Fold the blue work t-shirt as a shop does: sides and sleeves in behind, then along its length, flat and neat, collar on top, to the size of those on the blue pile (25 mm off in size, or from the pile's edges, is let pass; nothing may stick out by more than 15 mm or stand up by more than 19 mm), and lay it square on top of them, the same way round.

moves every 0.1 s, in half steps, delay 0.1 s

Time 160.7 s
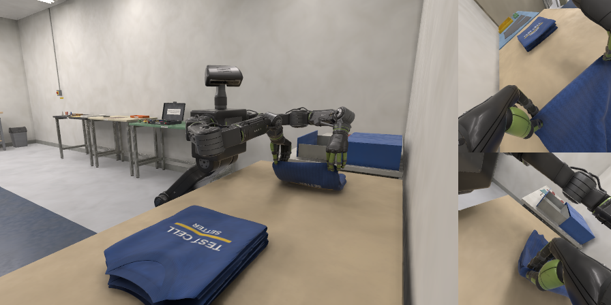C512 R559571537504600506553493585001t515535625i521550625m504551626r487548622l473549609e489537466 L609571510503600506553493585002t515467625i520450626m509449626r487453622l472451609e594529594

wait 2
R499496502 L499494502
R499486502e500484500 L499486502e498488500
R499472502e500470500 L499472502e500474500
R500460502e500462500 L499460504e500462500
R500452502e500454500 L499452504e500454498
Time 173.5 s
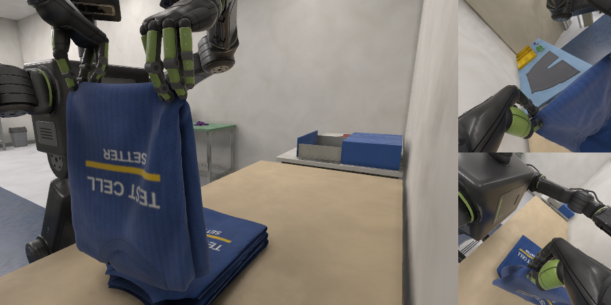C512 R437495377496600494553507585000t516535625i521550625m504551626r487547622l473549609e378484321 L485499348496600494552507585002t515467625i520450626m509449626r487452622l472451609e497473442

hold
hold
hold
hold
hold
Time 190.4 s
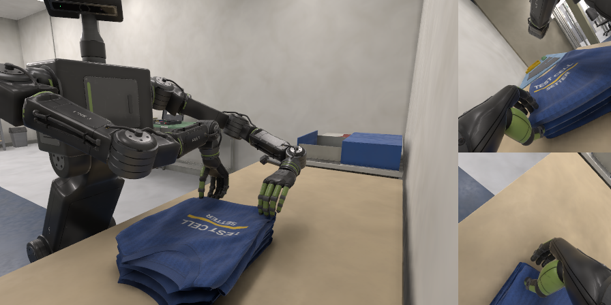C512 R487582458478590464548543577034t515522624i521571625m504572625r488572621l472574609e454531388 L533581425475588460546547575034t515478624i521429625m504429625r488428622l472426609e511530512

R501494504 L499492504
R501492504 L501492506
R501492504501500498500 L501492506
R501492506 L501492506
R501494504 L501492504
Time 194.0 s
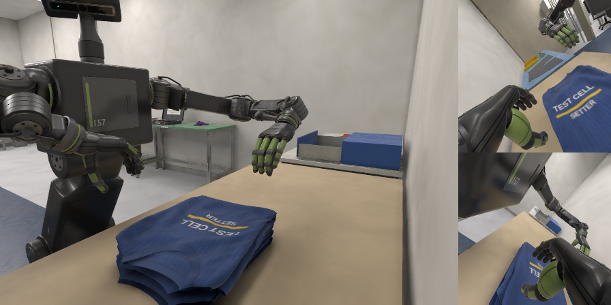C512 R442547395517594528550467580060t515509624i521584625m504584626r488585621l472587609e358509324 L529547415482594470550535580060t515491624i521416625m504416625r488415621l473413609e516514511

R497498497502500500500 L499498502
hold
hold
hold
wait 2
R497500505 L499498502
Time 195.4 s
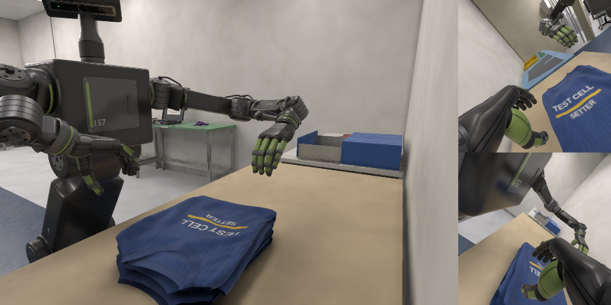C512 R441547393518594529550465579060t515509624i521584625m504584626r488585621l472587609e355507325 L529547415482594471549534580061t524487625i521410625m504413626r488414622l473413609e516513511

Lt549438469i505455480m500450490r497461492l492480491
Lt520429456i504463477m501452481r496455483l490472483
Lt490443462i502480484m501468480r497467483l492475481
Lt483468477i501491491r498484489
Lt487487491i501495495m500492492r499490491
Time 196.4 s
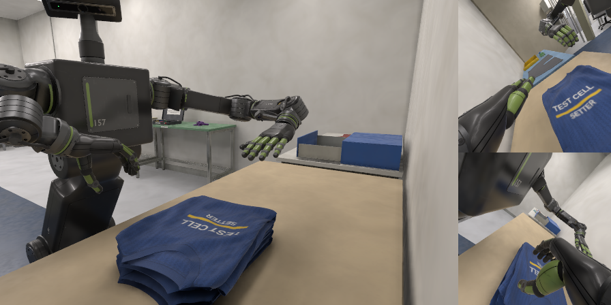C512 R441547393518594529550465579061t546526623i522604622m504599627r487591622l472589608e355507325 L529547415482594471549534580029t556396574i527356597m505346602r483356598l460378585e516513511

Rt518571455i505538476m501552478r496546483l490527484
Rt489557462i503521483m501533479r496533483l492524482 Lt499500500
Rt485531478i501508492l495514488 Lt499500500
Rt492510492i500503497m500505494r499510491l498507493
Rt494503499r499508492l499504495
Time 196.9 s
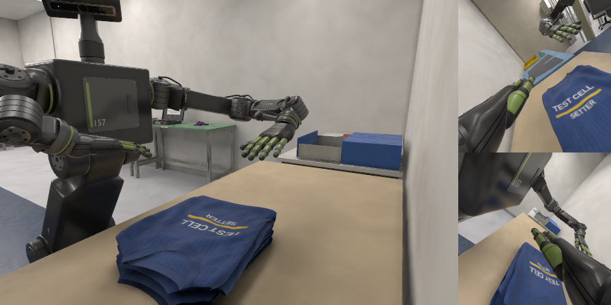C512 R441547393518594529550465579030t560602574i527643597m504652603r483639603l461620588e355507325 L529547415482594471549534580030t555396574i527356597m505346602r483355597l460377585e516513511

R498502500 L496498499
R500506500 L492500492503496503500
R501514498 L488504484506492507500
R501520496 L484506477509490510500
R500526494502500500500 L480508470510488514500
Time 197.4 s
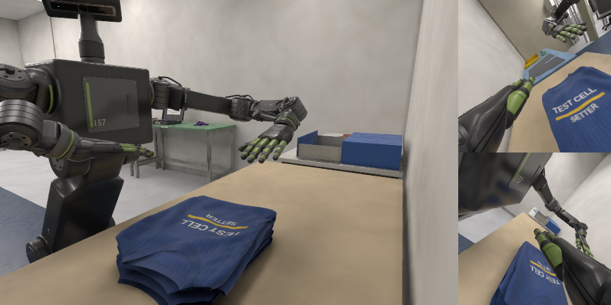C512 R441550393518594529550465579030t556604574i527644597m504653602r482645597l461623585e355508325 L527548412478594474544533584030t555396575i527356597m505346602r483355597l460377585e517514509

R500530494 L477512465512484516500
R502532493501500498500 L476514463515482517500
R502532493 L476514463513482517500
R502532493502500500500 L477516465513482517500
R503532495502500500500 L477520465513482519500
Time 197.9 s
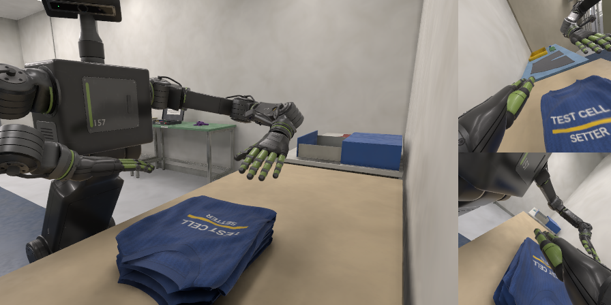C512 R442559390519593531549464579030t556604574i527644597m504653602r482645597l461623585e355511326 L521552402468593481526528592030t555396575i527356597m505346602r483355597l460377585e518514503

R501532496501500498500 L479520466513482519500
R501532496 L480520468515484517500
R501530496 L480520468515484517500
R501530498501500498500 L480522470513482517500
R500530498 L481524472513482517500
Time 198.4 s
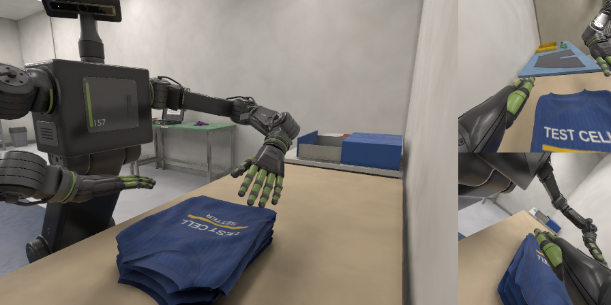C512 R443569389521592533549461578030t556604574i527644597m504653602r482645597l461623585e356515326 L515559392452587487504517598030t555396575i527356597m505346602r483355597l460377585e518515493

R500528498502500500500e506510500 L483524473513482517500
R500528500502500500500e508510500 L483524471513482517500
R500528500e506512500 L483524473515482517500
R500528500501500498500e502514501 L484526475516484517500
R499526502 L484526475518488514500
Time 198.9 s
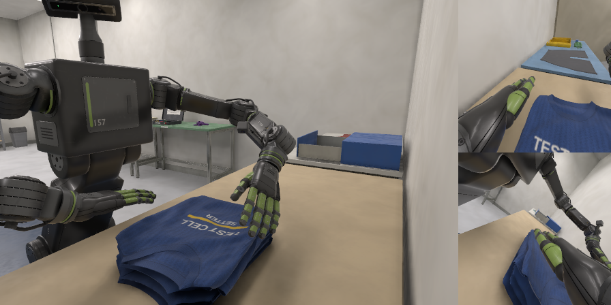C512 R443576388521591534548460578030t556604574i527644597m504653602r482645597l461623585e357517326 L510565385441580490488504599030t555396575i527356597m505346602r483355597l460377585e518517487

R499526502502500500500 L485528475522488513500e496492450
R499526502 L486530477524490513500e496470443
R499526502502500500500 L486532479523490511500e496460433
R499526502 L488534478523490511500e488462429
R499522502501500498500 L491534482523490511500e483474430
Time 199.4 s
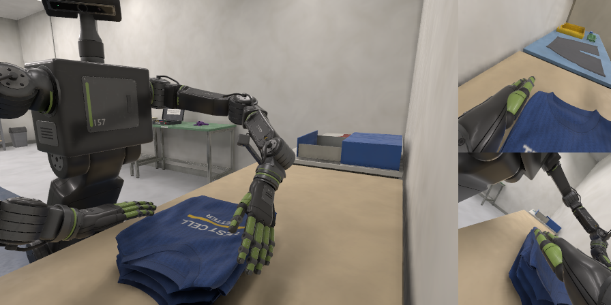C512 R443584388522590536548457577030t556604574i527644597m504653602r482645597l461623585e358522327 L506574378432573500479480596030t555396575i527356597m505346602r483355597l460377585e516512473

R499518502 L492528485520492507500e481486441
R499514502 L493522489516494506500e480492453
R500510502 L496516493510494506500e485500463
R500506502 L497510497507496502500
hold
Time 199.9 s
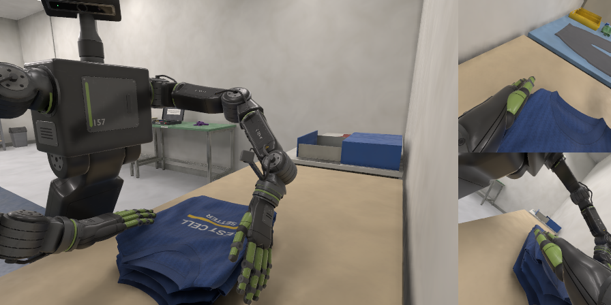C512 R443589388523590537547456577030t556604574i527644597m504653602r482645597l461623585e359525328 L504581374427568506474464590030t555396575i527356597m505346602r483355597l460377585e512508458

hold
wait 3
R500496502
hold
hold
hold
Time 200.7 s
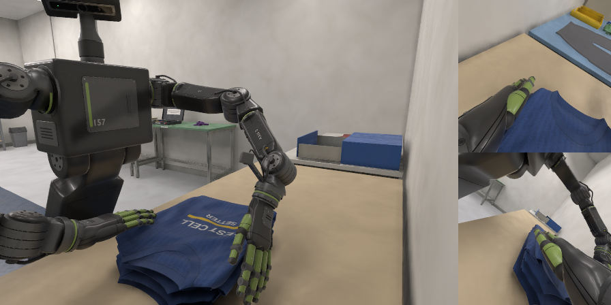C512 R443589388523590537547456577030t556604574i527644597m504653602r482645597l461623585e359525328 L504581374427568507474463589030t555396575i527356597m505346602r483355597l460377585e511508457

R501500504 L497498505
R500502502 L495498505
R499506502 L493498506
R499508502 L492498508
R499512502 L490498509
R499512502 L490498509
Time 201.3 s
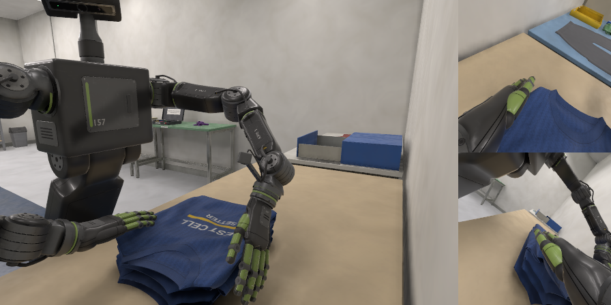C512 R443590388523590537547456577030t556604574i527644597m504653602r482645597l461623585e359526328 L503582374427568507474463589030t555396575i527356597m505346602r483355597l460377585e512507458

R499512502 L488498509
R500512502 L488500509
R500514502 L488500509
R499512502 L490498509
R497510503 L490498509
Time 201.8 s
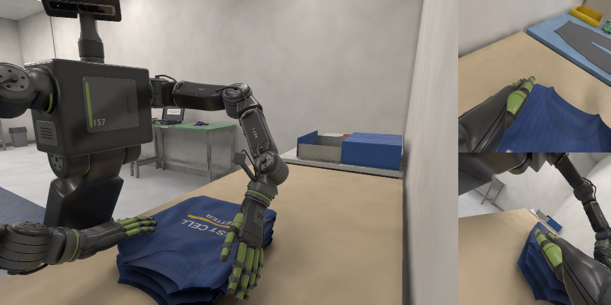C512 R443594388523590537547456576030t556604574i527644597m504653602r482645597l461623585e360528329 L500582376427568507474463589030t555396575i527356597m505346602r483355597l460377585e513504459

R499510502 L492498508
R500506502 L494498508
R500504502 L495498505
L497498503
hold
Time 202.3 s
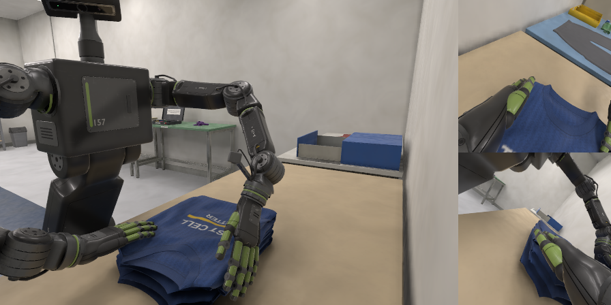C512 R443597388523590537547456576030t556604574i527644597m504653602r482645597l461623585e360530330 L498582378427568506474463589030t555396575i527356597m505346602r483355597l460377585e513503460

hold
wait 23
R497500505 L495498505
R495502505 L493498506
R493502506 L493498506
R493500506 L494498508
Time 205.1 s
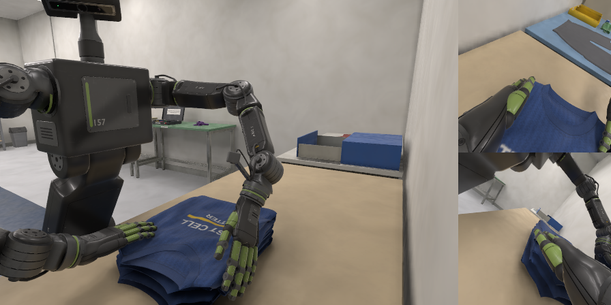C512 R443597388523590537547456576030t556604574i527644597m504653602r482645597l461623585e360530330 L497582378427568507474463589030t555396575i527356597m505346602r483355597l460377585e513502460

R493498506 L492498508
R493500506 L492496508
R491500506 L493496506
R491498506i501499500 L493498506
R495498505
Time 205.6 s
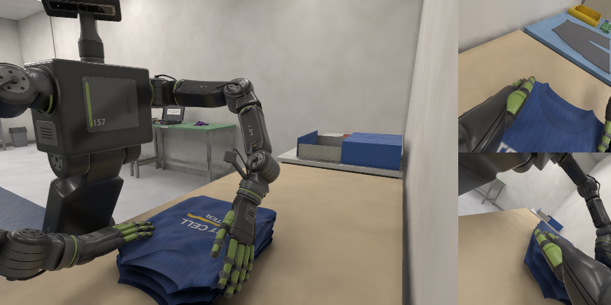C512 R441598390523590537547456576030t556604574i526644597m504653602r482645597l461623585e359529330 L495582379427568506474463589030t555396575i527356597m505346602r483355597l460377585e514501461

R497498503500500500500
R499498502
hold
hold
hold
R499490502
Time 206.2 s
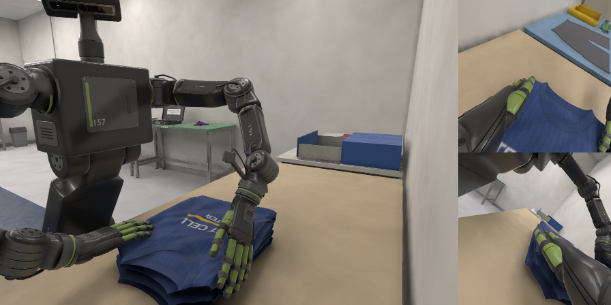C512 R440598390523590537547456576029t556604574i527643596m504653602r482645597l461623585e358529330 L495582379427568507474463589030t555396575i527356597m505346602r483355597l460377585e514501461

R499480502
R499472502501500498500
R498464499505500497500
R497456488511500493500
R496454476516500490500
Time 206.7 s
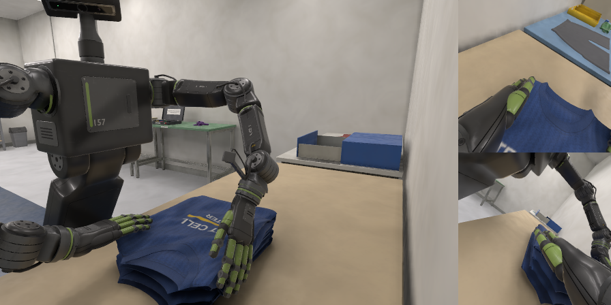C512 R440592390524589539547454575029t556604574i527643597m504653602r482645597l461623585e357526330 L495582379427568507474463589030t555396575i527356597m505346602r483355597l460377585e514501461

R496456466518500489500
R494460460518500489500
R494468460520500489500
R495474464521500486500
R495478464523502486500
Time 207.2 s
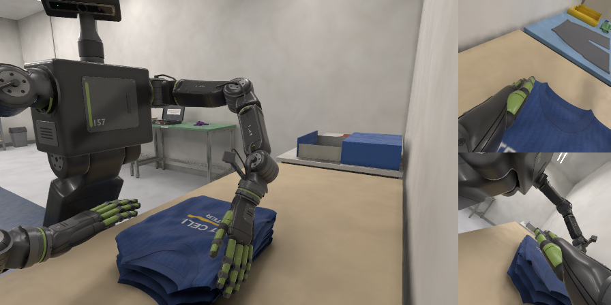C512 R439580379534576555540435565029t556604574i527643597m504653602r482645597l461623585e351522330 L495582379427568507474463589030t555396575i527356597m505346602r483355597l460377585e514501461

R495480464523500486500e496520509
R494486468519500487500e495530514
R496492474516500490500e494536518
R497494480513500493500e498532515
R497496486509500496500e499524511
